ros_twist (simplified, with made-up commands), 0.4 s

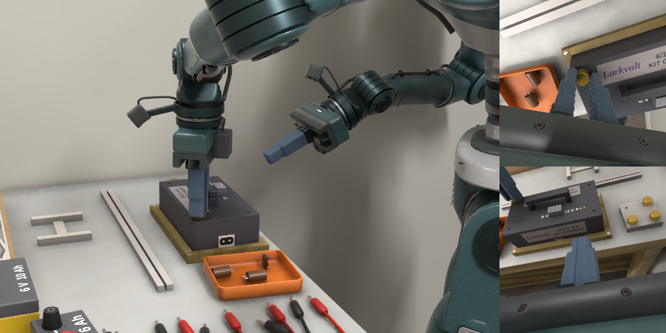R 363 27 99, 63 62 -46, 70 -71 1, 0. L 392 248 78, 0 -1 -100, 22 -97 1, 16. Base. Camera -40 1138 451, 35 -89 -30, -93 -38 3

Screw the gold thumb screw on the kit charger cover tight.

right_twist: {linear: {x: 0.000, y: 0.000, z: 0.000}, angular: {x: 0.00, y: 0.00, z: 0.00}}
right_gripper: {position: 0.000}
left_twist: {linear: {x: -0.001, y: 0.001, z: 0.000}, angular: {x: 0.00, y: 0.00, z: 0.02}}
left_gripper: {position: 0.006}
cmd_vel: {linear: {x: 0.000, y: 0.000}, angular: {z: 0.000}}
